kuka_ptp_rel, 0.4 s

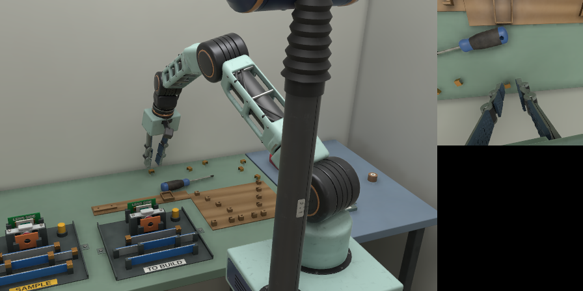R joints -18 54 -13 69 19 43 -14, 716 143 68, 27 10 -96, -23 97 3, 28. Torso joints 382. Base. Camera -694 529 803, 83 -36 -43, -38 -92 3

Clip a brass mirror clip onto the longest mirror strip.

PTP_REL {A1 2.44, A2 2.89, A3 1.79, A4 -3.94, A5 -1.19, A6 -0.27, A7 -6.23}
